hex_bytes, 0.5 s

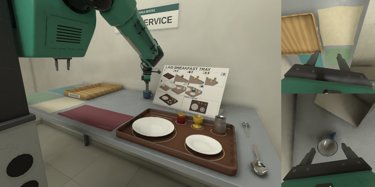R 52 264 1126, 0 100 0, -5 0 -100, 90. L -552 92 1049, -18 97 18, -71 0 -70, 62. Base. Camera 335, 0 25 97, 100 0 0

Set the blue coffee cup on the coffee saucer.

8057FD9B88008008002D78008008008008008006EC800800800
